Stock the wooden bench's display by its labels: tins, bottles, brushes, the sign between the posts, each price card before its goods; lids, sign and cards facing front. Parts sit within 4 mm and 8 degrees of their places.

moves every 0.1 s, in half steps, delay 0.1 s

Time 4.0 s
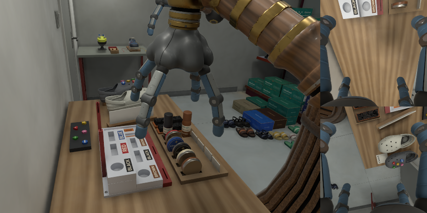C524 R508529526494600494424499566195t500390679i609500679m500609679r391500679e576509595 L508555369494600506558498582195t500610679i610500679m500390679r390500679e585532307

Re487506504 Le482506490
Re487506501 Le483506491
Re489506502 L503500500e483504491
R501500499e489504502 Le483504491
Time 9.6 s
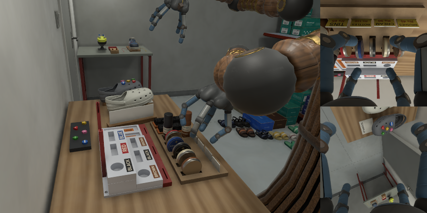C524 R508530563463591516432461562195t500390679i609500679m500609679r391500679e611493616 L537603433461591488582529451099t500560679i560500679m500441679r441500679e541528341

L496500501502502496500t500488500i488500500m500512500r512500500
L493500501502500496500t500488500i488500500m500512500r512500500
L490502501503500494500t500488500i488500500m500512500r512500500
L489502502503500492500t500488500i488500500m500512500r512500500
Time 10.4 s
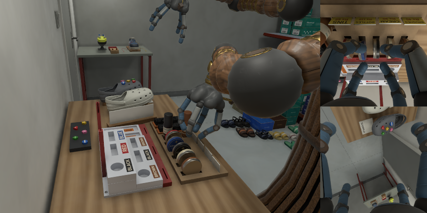C524 R508530563463591516432461562195t500390679i609500679m500609679r391500679e611493616 L532604435471595491584521451047t500533679i534500679m500466679r466500679e542528338

L479504506506500486500t500489495i485500493m500516493r516500493e504502496
L479506506506500486500t500498499i497500499m500504499r503500499
L476506506505500487500t500493498i490500497m500510496r510500496
L476506506505500487500t500490496i486500494m500514493r514500493
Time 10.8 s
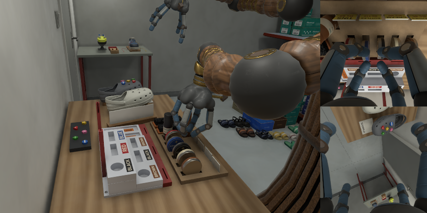C524 R508530563463591516432461562195t500390679i609500679m500609679r391500679e611493616 L526606437482598495586513451031t500526676i526500676m500476676r475500676e543528337

L477504505505500487500t500505502i505500503m500493503r494500503
L480504505505500487500
L483504505505500490500
L483504505505502490500
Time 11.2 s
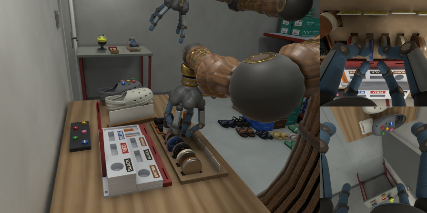C524 R507530563463591516432461562195t500390679i609500679m500609679r391500679e611493616 L521607439492600497587506452037t500529678i528500678m500472678r473500678e543529337

L487502504503502492500
L489502502502500493500
L491502503502500496500
L493502501503500497500
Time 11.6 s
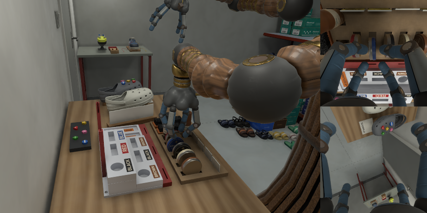C524 R507530563463591516432461562195t500390679i609500679m500609679r391500679e611493616 L518608440498600499587501451042t500531679i531500679m500469679r469500679e543530339

L497500500
L499500499501500499500e496494504
Le496494504
hold
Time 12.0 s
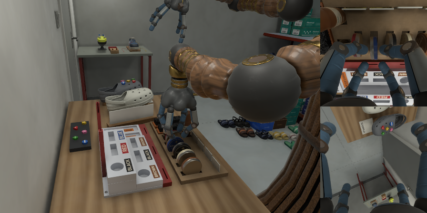C524 R508530563463591516432461562195t500390679i609500679m500609679r391500679e611493616 L517609440500600500587500451042t500531679i531500679m500469679r469500679e542530339

L501498499500500500500
hold
L503500497500498500500
L502508496500494500500
L499516496499490501500
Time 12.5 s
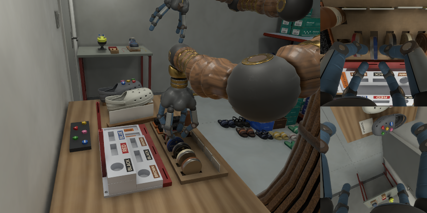C524 R507530563463591516432461562195t500390679i609500679m500609679r391500679e611493616 L517609440500600500588500452042t500531679i531500679m500469679r469500679e542530339

L500518497499492501500
L501518499
L501518499
L501516499t500498500i497500500m500503500r503500500
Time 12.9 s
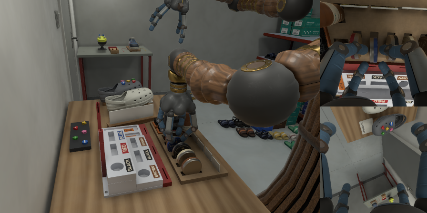C524 R507530563463591516432461562195t500390679i609500679m500609679r391500679e611493616 L517613440500600499590500456042t500531679i531500679m500469679r469500679e543533340

L501510499t500496500i495500500m500505500r505500500
L503506497t500496500m500505500
Lt500496500i495500500m500505500r505500500
Lt500496500i495500500m500505500r505500500
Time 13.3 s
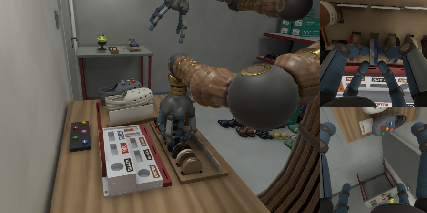C524 R507530563463591516432461562195t500390679i609500679m500609679r391500679e611493616 L517616440500600499590500456035t500527679i527500679m500473679r473500679e543534340

L501498499t500496500i499500500m500501500r501500500
Lt500496498i492500496m500508496r508500496
Lt500491495i484501491m499516491r516499491
Lt500487492i477501487m499523487r522499487
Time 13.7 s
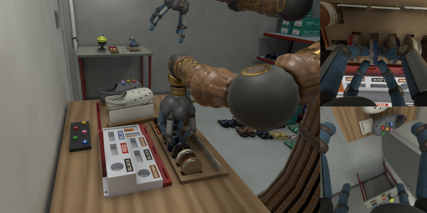C524 R508530563463591516432461562195t500390679i609500679m500609679r391500679e611493616 L517616440500600500590500456030t500525679i524499679m501475679r476501679e543534340

Li480502489m498520489r520498489
Li483504490m497518490r518496490
L501496499i484506491m495516491r517495491
L501484499r516494491
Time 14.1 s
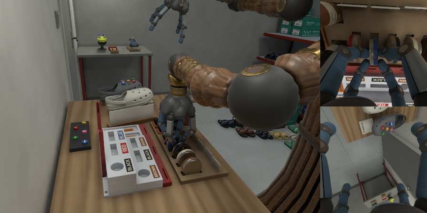C524 R507530563463591516432461562195t500390679i609500679m500609679r391500679e611493616 L517616440500600500590500456024t500523677i521497677m503479677r479503677e543534340

L501468499500498500500i484507491
L500456497501486501500e494480497
L497448497503474506500i484508491m494516491r516493491
L489448497505470511500
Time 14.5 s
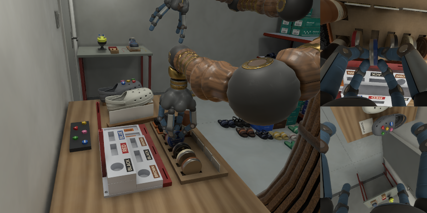C524 R507530563463591516432461562195t500390679i609500679m500609679r391500679e611493616 L516608440498600500593501463024t500523677i521497677m503479677r479503677e543532339

L482452498508470517500t500488494i484510491r516492491
L475458496509470519500
L470464495511470517500
L465468495512470519500t500488493i484511491m492516491r516491491e509500486
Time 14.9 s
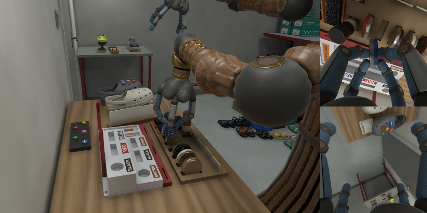C524 R508530563463591516432461562195t500390679i609500679m500609679r391500679e611493616 L511598440486599505598515486025t500523677i521497677m503479677r479503677e544530335

L461472496514470517500e509502486
L453476497512468513500
L448480497512468507500i484512490m491516491r516490491
L445482497511466503500
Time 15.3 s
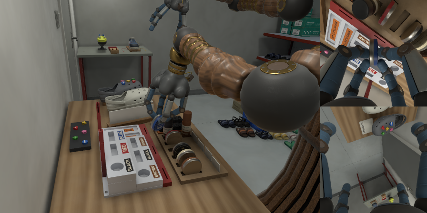C524 R508530563463591516432461562195t500390679i609500679m500609679r391500679e611493616 L501593440474596508596525512025t500523677i521498677m503479677r479503677e546531333

L444484495511464500500i484513490r516489491e495510515
L442488497511466498500e491504520
L441490495510466496500e491504520
L441492495509466495500e488506528
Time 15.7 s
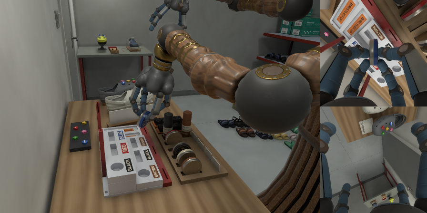C524 R507530563463591516432461562195t500390679i609500679m500609679r391500679e611493616 L487590439473596509590522539025t500524677i521498677m503479677r479502677e545533335

L444494495507466493500i484513491m489516491r516488491e483502535
L446496495505468487500e479494539
L448496497501468483500
L448496497499470482500
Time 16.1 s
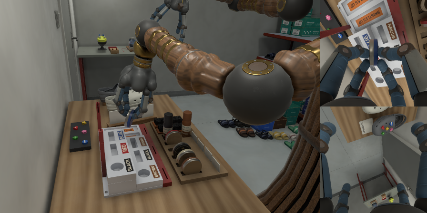C524 R508530563463591516432461562195t500390679i609500679m500609679r391500679e611493616 L474589438480598507578512561025t500524677i521498677m502479677r479502677e542533342

L449498498498470480500
L451502497496470481500t501487493m488516491r516487491
L451508497495470483500
L458516496496470487500e478482562
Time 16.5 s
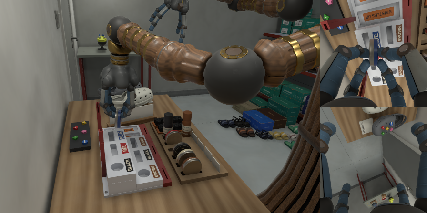C524 R507530563463591516432461562195t500390679i609500679m500609679r391500679e611493616 L463590438495600502563502578025t500523677i521498677m502479677r479502677e536530355

L466522496499474493500
L480522497499482499500
L496518498499492501500
L503510497t501487493m487516491r517487490
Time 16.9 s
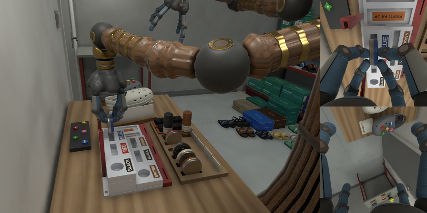C524 R507530563463591516432461562195t500390679i609500679m500609679r391500679e611493616 L457595438501600500549500587025t500523677i521498677m502479677r479502677e533528365

hold
hold
hold
L504506496
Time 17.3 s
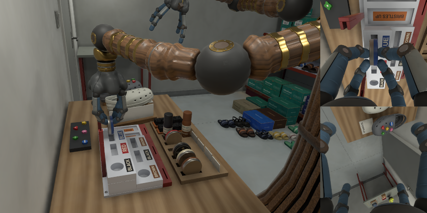C524 R508530563463591516432461562195t500390679i609500679m500609679r391500679e611493616 L457596438500600499548500587025t500523677i521498677m502479677r479502677e533529365

L506514495501500501500
L506518495
L504518496
L501518499
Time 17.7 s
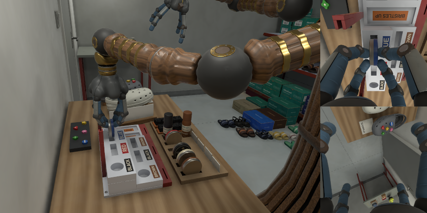C524 R507530563463591516432461562195t500390679i609500679m500609679r391500679e611493616 L457599437499600500548500587025t500523677i521498677m502479677r479502677e534531364

L501518499
L501516499
L503512497
L503506497t501487492
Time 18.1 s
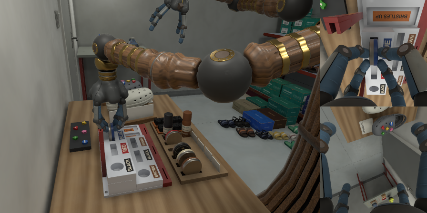C524 R507530563463591516432461562195t500390679i609500679m500609679r391500679e611493616 L457604437500600500549500587025t500523677i521498677m502479677r479502677e534533365

hold
hold
L501500499t501490495i488505493m496513493r513495493
L501502499t500497499i496504498m496504498r504496498
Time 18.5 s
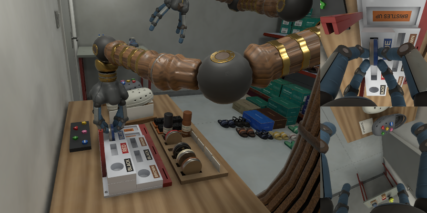C524 R508530563463591516432461562195t500390679i609500679m500609679r391500679e611493616 L457604437499600500549500587025t500523677i521498677m502479677r479502677e534533365

Lt500501500i501500500m500499500r499500500
Lt500501500
L503500497t500502500i502501500m499498500r498499500
L503498497t500502500i502501500m499498500r497499500
L503486497t500504500i504501500m499496500r496499500
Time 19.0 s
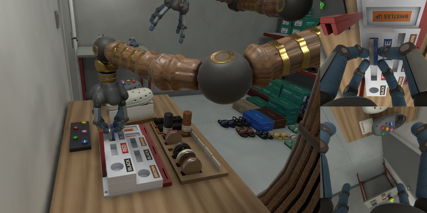C524 R508530563463591516432461562195t500390679i609500679m500609679r391500679e611493616 L457605437499600500549500587029t500526677i523497677m503477677r477503677e535534365

L504470499500502500500i504501500m499496500r496499500e493478501
L511458495501512504500i502501500m499498500r498499500
L523454489501524510500i504502501m499496501r496499501
L536464483501528516500t500501501m498496501r496498501
